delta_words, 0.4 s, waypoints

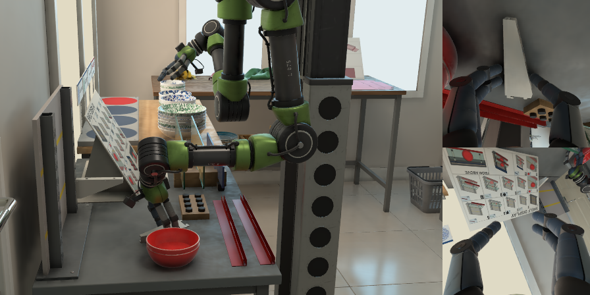R -182 305 1950, -55 53 -65, 59 -31 -75, 52, tips 0 -35 145, 12 34 147, -12 34 147. L -133 613 1364, 25 96 9, -50 4 86, 46, tips 0 32 145, 12 -32 146, -12 -31 147. Base. Camera 591, 1 28 96, 100 -2 0

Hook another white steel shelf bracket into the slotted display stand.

R right 0 open 1t500500500i500500500m500500500 L down 1 tipaway 0 close 10t500497500i500508500m500506500 B500500500
